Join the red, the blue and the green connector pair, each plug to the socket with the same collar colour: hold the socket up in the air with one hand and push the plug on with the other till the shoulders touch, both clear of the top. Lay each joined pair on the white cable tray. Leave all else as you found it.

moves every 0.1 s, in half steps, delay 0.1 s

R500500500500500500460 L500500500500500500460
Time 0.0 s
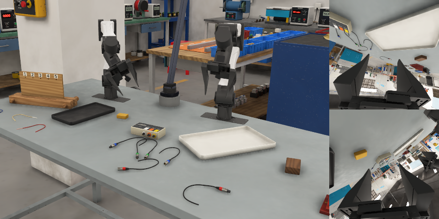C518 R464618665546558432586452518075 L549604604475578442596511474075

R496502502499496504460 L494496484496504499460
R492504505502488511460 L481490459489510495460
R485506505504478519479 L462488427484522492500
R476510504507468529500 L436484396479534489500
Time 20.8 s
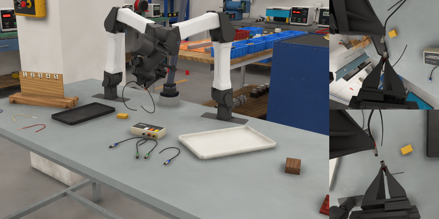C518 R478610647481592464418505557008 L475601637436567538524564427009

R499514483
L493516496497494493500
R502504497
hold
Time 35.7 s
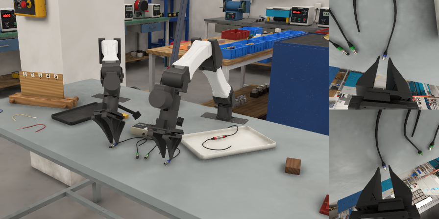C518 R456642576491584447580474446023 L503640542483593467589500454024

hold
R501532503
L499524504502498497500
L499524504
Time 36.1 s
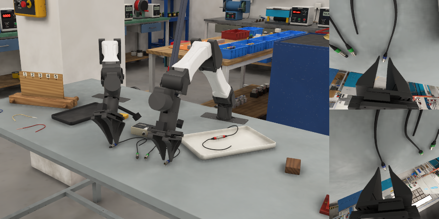C518 R456642575490583446580474446023 L503641542483593467589500454024

L501524506
R503524507504500501500 L505528508503498495500
R505518508506498499491 L508530510507498493491
R508526510508498498500 L511532509
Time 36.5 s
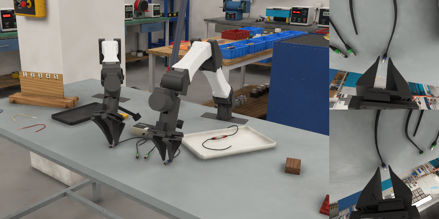C518 R456642575490583446580474446023 L503641542483593466589500454024

R508536513 L512534508507498493500
R508544517511498498500 L511536509
R507552519513498499497 L510538511508500491497
R504558519514498500500 L510542511510500492500
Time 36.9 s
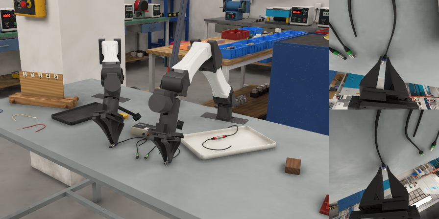C518 R456642575491584446580474446011 L504642542484593467589500455012

R503564521 L511546512
R503564521516498501500 L511548512511500490500
R501566520516498501488 L513550513511500490488
hold
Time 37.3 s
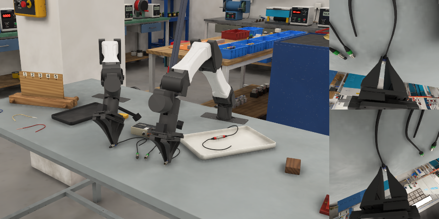C518 R456643575491584446580474446008 L504642542484593467589500455009

R501558520 L513544513
R498528518511496505500 L515520517511502490500
R495488511504490512500 L516486523511506490500
R504444498490478529500 L510444535512514493500
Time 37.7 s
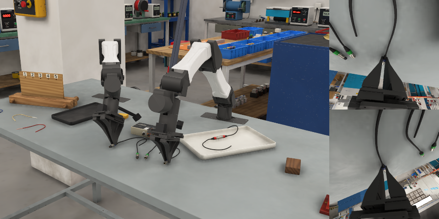C518 R456643575491584446580474446008 L504642542484593467589500455009

R515400484475464548500 L500402548508522498500
R535366475458450564500 L492378557505532503500
R553336470443440573500 L488364566502538508500
R562330474434434579500 L486358577500544512500
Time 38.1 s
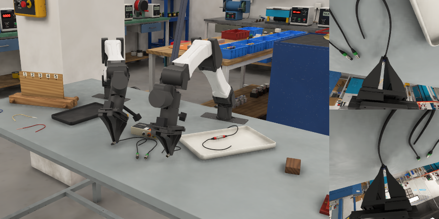C518 R458638576485579441591487460008 L505635547484595474586500448009

R564342479429432583500 L486366584497546512500
R556362487430434586500 L490384589498546513500
R550376497431436587500 L496408598501546510500
R547380505431436587500 L502432604506546506500
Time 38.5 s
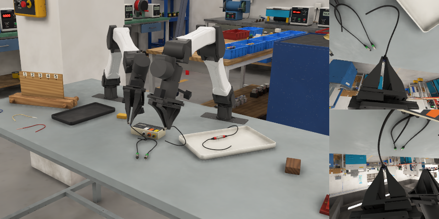C518 R470622578486556418599514493008 L503616557474593475574503433009

R544374510430436586500 L505444606506546506500
R544364517427434586500 L505448606506546506500
R542356523424432584500 L504448603505546508500
R543354533422430583500 L502450599502546508500
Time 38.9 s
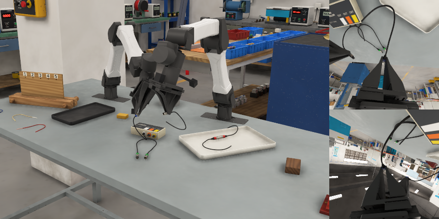C518 R476616583498533406584551516008 L504609570467593482560506420009

R541356543420430582500 L500456598502546508500
R542362553420430582500 L502466599502546508500
R542370563418430582500 L502472599505546508500
R546380573418430582500 L502476599505544508500
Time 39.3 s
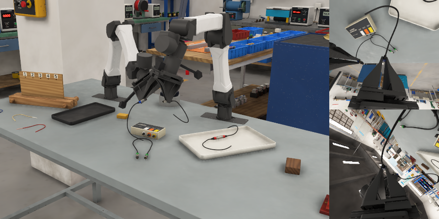C518 R480606590521511403554582521008 L504602582461591489544507410009

R549392582418430582500 L501478601503544509500
R551412586423434578500 L501478601502542508500
R549430582430440571500 L504480596502540508500
R540448571442454555500 L505484580501532506500
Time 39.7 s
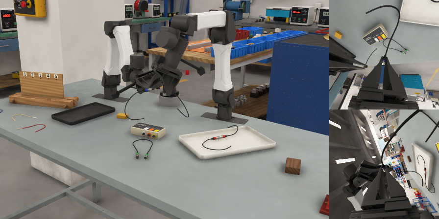C518 R485599600549498413516598507008 L504600595457590497526509404009

R527462554458466539500 L507490559501524506500
R515468536 L507496540
hold
R500466514
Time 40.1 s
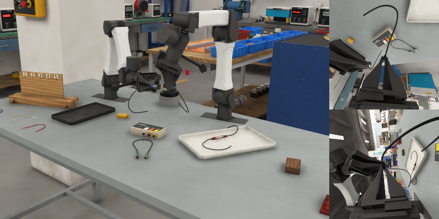C518 R489599607563497422496600493008 L504598603455589501516510402009

L501498513502506501500
hold
hold
hold
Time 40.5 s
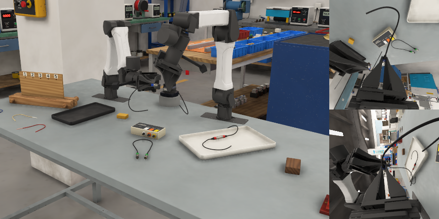C518 R490598607565496424495599490008 L505598603455589502515510402009

hold
R496478507494500498500
R490494501501504498500 L498500511498500496500
R484510495510508499500 L493500510494496491500
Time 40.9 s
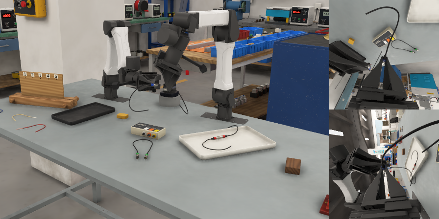C518 R490598607565496424495599490008 L505598603455589502515510402009

R477520492514510500500 L486502522492498487500
R472526489517512499500 L478502531490498486500
R471520490513512499500 L474500533490502489500
R474512492 L474500526490502493500
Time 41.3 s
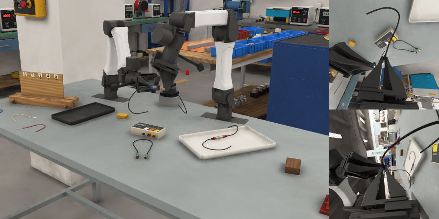C518 R488600606563499422494600495008 L502599607459591500514506401009

R482504495506508499500 L481498514
R487502498
R490502501
L493496496497498501500
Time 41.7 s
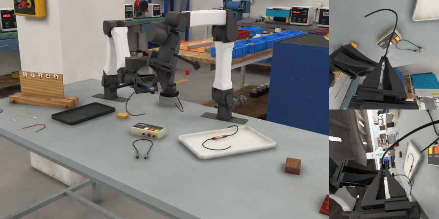C518 R486601605560501420494600497008 L500599610462592499512504401009

hold
hold
R498486503497500498500 L489496498499500504500
R503474507492496497500 L487494501501502506500
R506470506491496496500 L484494502502502508500
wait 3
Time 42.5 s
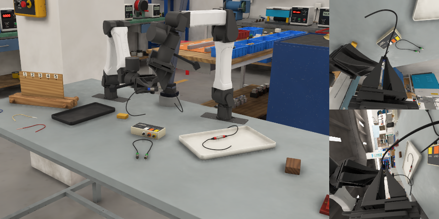C518 R487601606561501421494600496008 L500599610461592499512504401009

hold
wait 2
R503472507491498496500 L493496500501502503500
R505472508491496496500 L497496501
R505472508 L496496502
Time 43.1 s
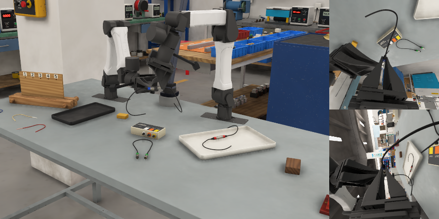C518 R487601606561500421495600496008 L499599610460592499512505401009

R505474508 L495496504
hold
L495496504502502504500
R503476507492498497500
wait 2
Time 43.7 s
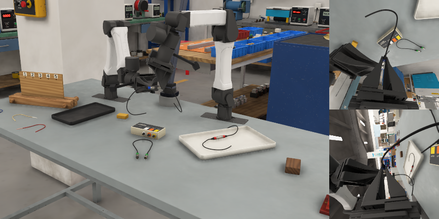C518 R487600606562499421495600495008 L499599610460592500512505401009

hold
R505482508494498498500 L493496500498502503500
R506486509496496499500 L491494496
R506484509494496498500 L488494497498502506500
R508480510492496497500 L486494496
R517480514492490497500 L476490494497502512500
R530482520492486497500 L463486490495504518500
R542484523494480498500 L452480485494506524500
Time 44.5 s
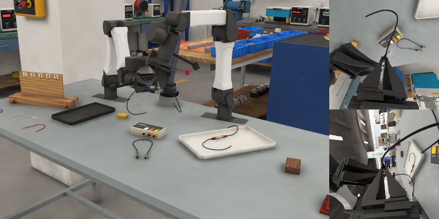C518 R488600606562498422495600494008 L499599610459591500511505401009

R554484528494474498500 L443476482491506528500
R555486529 L443476482491506528500
R555486529
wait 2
R578490541496464499500 L430470478491506532500
R601494557497454501500 L417462477489508538500
R623500571500442500500 L402454472485508545500
R644508587504432501500 L386446466482508553500
R664510604504422501500 L369438462479510561500
R683514619506414502500 L354428457475512567500
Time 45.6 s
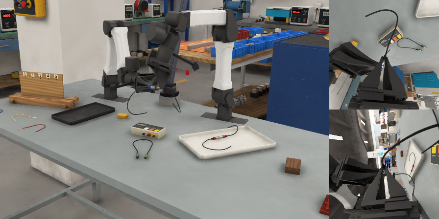C518 R489600607563498423496600494008 L498599611458591500511506401009

R699516635508404503500 L336418451471512574500
R709518644509398501500 L320406442465514582500
R695516632510404499500 L300398434454514589500
R678516616511414498500 L282392424442516593500
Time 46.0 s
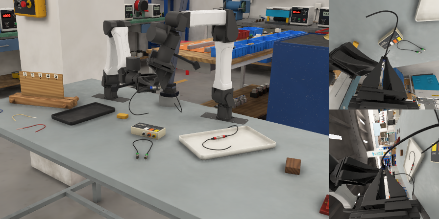C518 R491600608565499424496600495008 L499599611460592501512507401009

R662514603512420496500 L267388422435516596500
R651510594512426496500 L256384420430518600500
R651506591512426493500 L251384424430520600500
R655502592510426495500 L254384430433522599500
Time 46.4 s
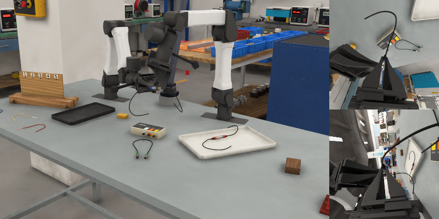C518 R490601608564499423498600497008 L498599611463593494511498401009

R665498596509422494500 L259388445438524595500
R671494597506420494500 L264390458445526595500
R675492598 L269390462452526595500
hold
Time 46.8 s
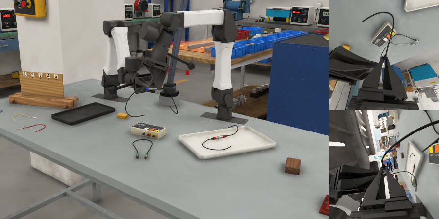C518 R487601606560499420501600499008 L493599609462591483507484401009

R678492600
L281390467
hold
hold
R672482598497418498500 L302398474477524590500
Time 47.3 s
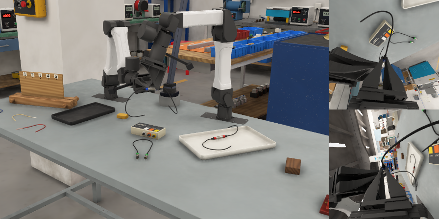C518 R487601606559499419502600500008 L493599609464591479506480402009

R661474593492422497500 L325406479482522582500
R639472579491434499500 L349422483486518569500
R615472561494446498500 L376440486489514557500
R591476547494458498500 L402456489492510545500
R566478531494470498500 L431470493494508532500
R542482520496482499500 L459482497497504519500
R518484509497494498500 L486494500500502507500
R490488501497506498500 L513504506502500494500
R467490493498516499500 L536512511504498483500
R462492492498516499500 L540512512505496482500
R467490495 L535512513505498484500
R492488505497504498500 L512506510503500495500
R512486510497494498500 L490500505502502504500
R517486514497492498500 L485500505501502506500
L483500503
R512486510
hold
hold
R511486509497494498510
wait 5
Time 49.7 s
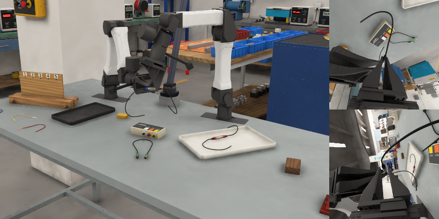C518 R486601605558499418501600500018 L494600609465591479506480402009

R501484513498498496500 L492500502
R489482521498502492500 L498500499502502501500
R470492531507510486500 L515496495
R448510543519520474500 L536490488504498501500
R428528541535532461505 L565484481507494500500
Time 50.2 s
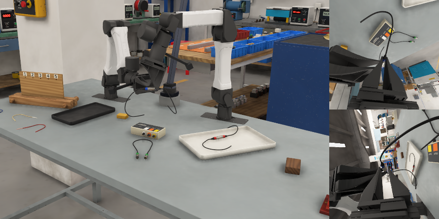C518 R485602607558500418502600501018 L494600608465591479507480402009

R414546532551542447500 L596478470509486501500
R407560518562552435500 L619476468510480499500
R404570504570558426500 L630480465511476502500
R400580497575562422500 L631492468512474500500
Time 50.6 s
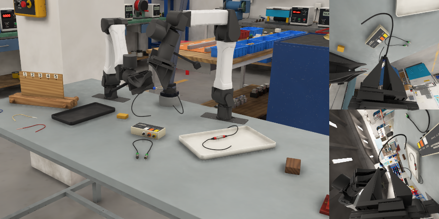C518 R476605612546504411521596516023 L504597603465591478515482403009

R400584492579566420500 L627506471513474502500
R408576488577568419500 L621518472512474503500
R417566489576568421500 L614526472509472504500
R424564496576570421500 L606534469507472507500
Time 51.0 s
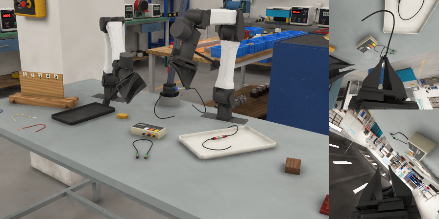C518 R462615610525523406557575533023 L523596595468592476532486406009

R427564505577570422500 L594544466505472508500
R435566512580570421500 L586556460502472508500
R439570520583570420500 L581570457502472508500
R446572527586568420500 L577582455501474510500
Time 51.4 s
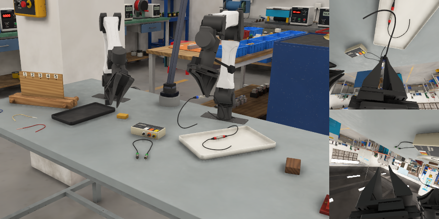C518 R451618605509542410588539527023 L540603591472593475549492413009

R453564532587568418500 L577590452499472509500
R458552532580566421500 L569600452499474509500
R462542525573562426500 L559610457498478506500
R468536524564554434500 L546612466499482504500
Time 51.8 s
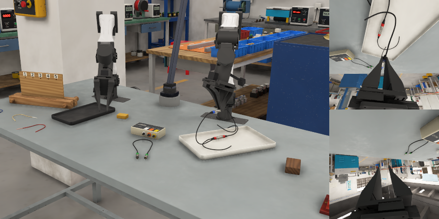C518 R441622603503566425600501504023 L553615586474593474564496423009

R474532519553544444500 L532608476498488503500
R480528516544536455500 L521596483498492503500
R487522516535526465500 L512582489
R492516509525520473500 L507568493498498503500
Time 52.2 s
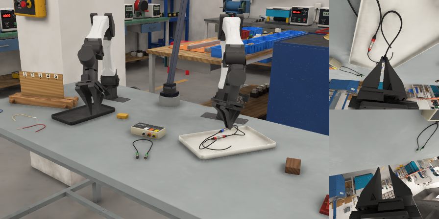C518 R434624602506580440595477479023 L560631585476594475570499429009

R495512504 L504554498501500503500
R497510501 L501540498
R500510500508506491500
hold
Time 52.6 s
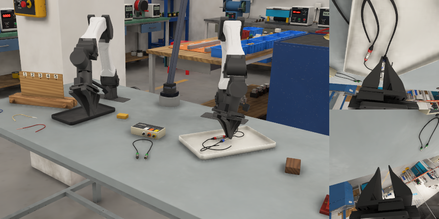C518 R432625602509584446591471470023 L561640585476594476571500430009

hold
L500510500
hold
hold
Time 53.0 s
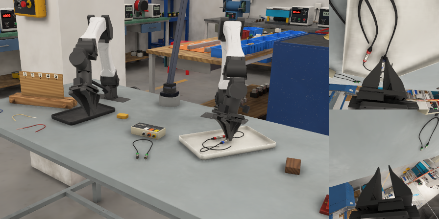C518 R432625602510584447590470469023 L561641585476594475571500430009

hold
L501510503503502502510
hold
hold
hold
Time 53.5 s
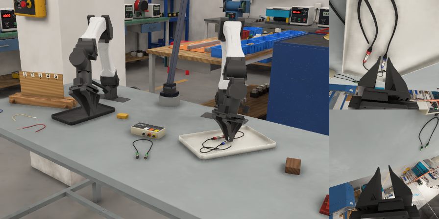C518 R432625602510584447590470468023 L561641585476594476571500430019

L498496506503498502500
L497478512506494502500
L484456506507486500500
L467432488506476502500
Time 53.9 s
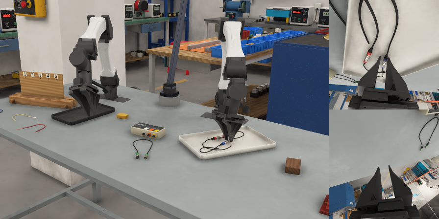C518 R432625602510584447590470468023 L560641586476594477571501430019

L439424462503464502505
L404434447505454503500
L376462448510448507500
L361494457517444506500
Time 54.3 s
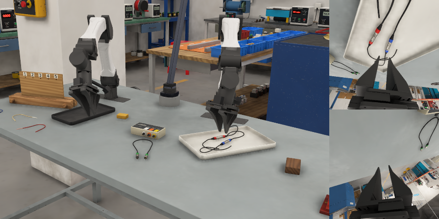C518 R432625602510584447590470468023 L551630579477593473579502438024

L358510465520442506500
L359512463518442505500
L359506456516442505500
L361502457513442506500
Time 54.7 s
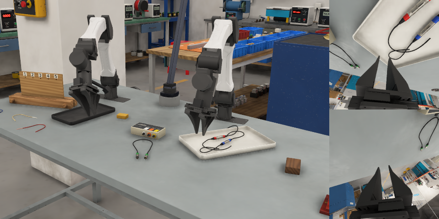C518 R432625602510584447590470468023 L530631573478595476589509455024

L363502461511440505500
L364506466512440503500
L365508469512442503500
L363512468511442505500
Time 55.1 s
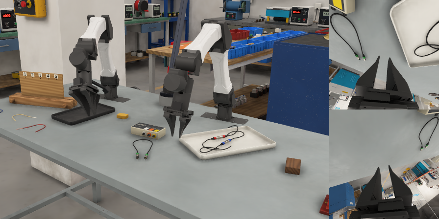C518 R432625602510584447590470468023 L508630566480595475596514476024

L368514471509446504500
L379516473509452504500
L397518478507462504500
L419520485
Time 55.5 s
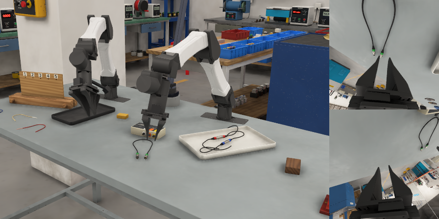C518 R432625602510584447590470468023 L487630560480594472598519496024

L448522495504482501500
L474520500
L491518503
L498514503503494495500
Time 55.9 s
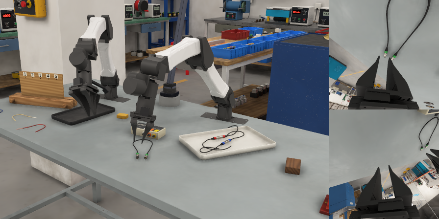C518 R432625602510584447590470468023 L478632558480594471598522504024

hold
hold
hold
L491522485496496495500
L485534471492492495500
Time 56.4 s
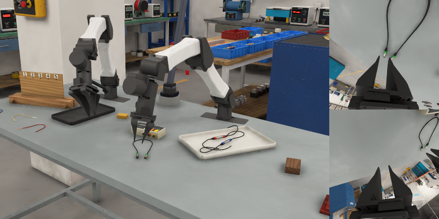C518 R432625602510584447590470468023 L479632558481594471598521505024

L484554470491492492500
L487572480494492491500
L491572492498494492500
L494564498
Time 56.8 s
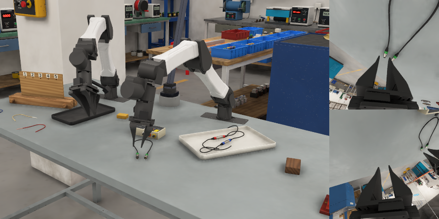C518 R432625602510584447590470468023 L478636555484594468598519507024

L498550503
hold
hold
hold
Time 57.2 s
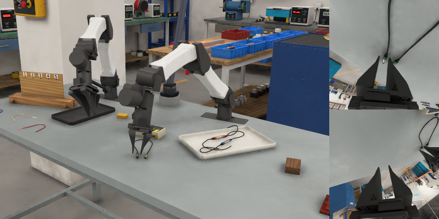C518 R432625602510584447590470468023 L478641555486594468598517508024

hold
hold
L503518507503500495500
L506516509504502493491
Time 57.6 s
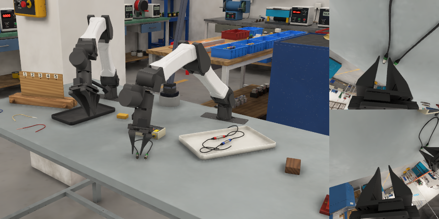C518 R432625602510584447590470468023 L477641554486593467598518508024

L508526513507504493500
L512536515508504491500
L511542517509504489500
L509546515
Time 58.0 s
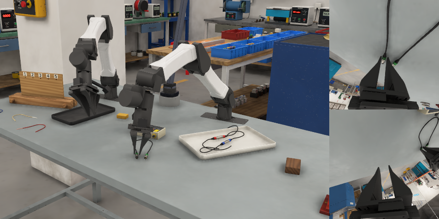C518 R432625602510584447590470468023 L478641555486594468598517508015

L509546515509504489485
hold
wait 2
L509526515
L511500519
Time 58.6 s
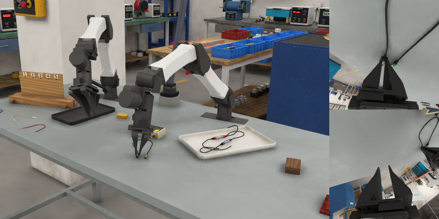C518 R432625602510584447590470468023 L478642555487594468598516508009

L507468526510506492500
L498432532508510495500
L470406542502520501500
L437400564498532506500
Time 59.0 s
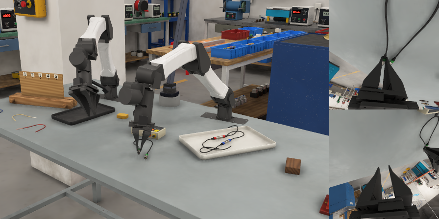C518 R432625602510584447590470468023 L479637556488595470599515507009

L412414588497542508500
L397432602497550508500
L397458602497550508500
L409488591496546507500
